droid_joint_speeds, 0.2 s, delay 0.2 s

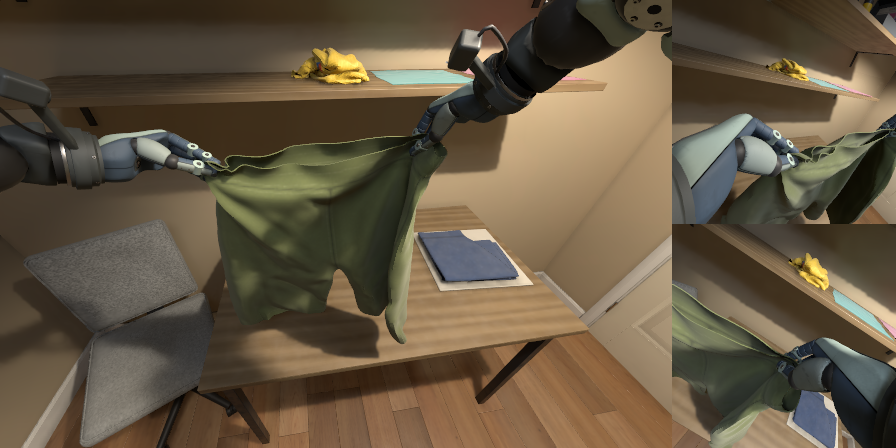R joints 162 33 61 84 69 -38 -24, 482 -161 1361, 1 34 -94, 100 -1 0, 0, tips 19 56 96, 17 69 108, 4 34 103, -11 56 102. L joints 148 63 72 107 36 -25 11, 477 140 1363, 1 -91 -42, -100 0 -1, 0, tips 9 -33 105, 18 -41 105, 3 -43 107, -11 -39 102. Torso joints 768. Base. Head -5 38. Camera 140 -7 1514, 78 -7 -62, -8 -100 0

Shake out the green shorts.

[0.00, 0.00, 0.00, 0.00, 0.00, 0.00, 0.00, 1.00, 0.000, 0.000, 0.000, 0.000, 0.000, 0.000, 0.000, 0.000, 0.000, 0.000, 0.000, 0.000, 0.00, 0.00, 0.00, 0.00, 0.00, 0.00, 0.00, 1.00, 0.000, 0.000, 0.000, 0.000, 0.000, 0.000, 0.000, 0.000, 0.000, 0.000, 0.000, 0.000, 0.000, 0.000, 0.000, 0.00, 0.00, 0.00]
